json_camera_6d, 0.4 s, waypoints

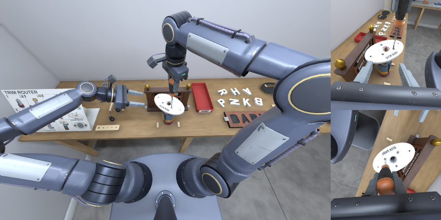R 35 -105 495, 0 55 84, -50 -72 47, 29. L -125 -55 562, 86 9 51, 23 81 -53, 60. Base. Head -3 56. Camera 728, 0 -55 -83
{"right": {"position": [0.035, -0.105, 0.495], "rotation": [-0.864, 0.421, -0.276, -0.503, -0.722, 0.475], "gripper": 0.029}, "left": {"position": [-0.125, -0.055, 0.562], "rotation": [0.459, -0.575, -0.677, 0.232, 0.814, -0.533], "gripper": 0.060}, "base": [0.000, 0.000, 0.000], "head": [-0.056, 0.983]}

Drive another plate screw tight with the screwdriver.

{"right": {"position": [0.033, -0.105, 0.494], "rotation": [-0.185, 0.821, -0.541, -0.983, -0.156, 0.099], "gripper": 0.000}, "left": {"position": [-0.125, -0.055, 0.562], "rotation": [0.459, -0.575, -0.677, 0.232, 0.814, -0.533], "gripper": 0.060}, "base": [0.000, 0.000, 0.000], "head": [-0.056, 0.982]}
